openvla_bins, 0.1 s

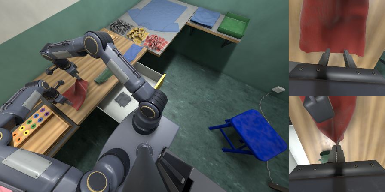R -478 -134 710, -1 40 91, -81 -54 23, 2. L -560 45 722, 0 41 91, 87 45 -20, 40. Base. Head -55 66. Camera 1533, 0 -41 -91

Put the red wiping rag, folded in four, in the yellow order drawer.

128 128 128 128 128 128 0 128 129 129 128 128 128 111 128 128 128 128 128
